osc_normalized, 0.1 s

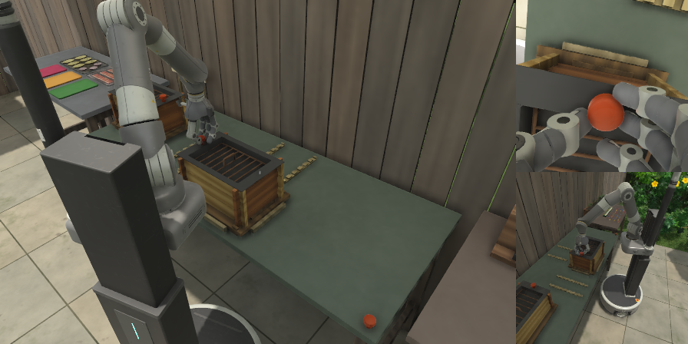R 534 158 237, 1 2 -100, 99 -16 1, 23, tips 0 -21 175, 30 19 177, 0 25 179, -30 6 173. Base. Camera -545 -602 1016, 72 35 -59, 41 -91 -4

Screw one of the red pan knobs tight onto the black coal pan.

[-0.007, 0.006, 0.000, -0.006, 0.002, -0.173, 0.90, 0.000, 0.000, 0.000, 0.000, 0.000, 0.000, 0.000, 0.000, 0.000, 0.000, 0.000, 0.000, 0.000, 0.000, 0.000]
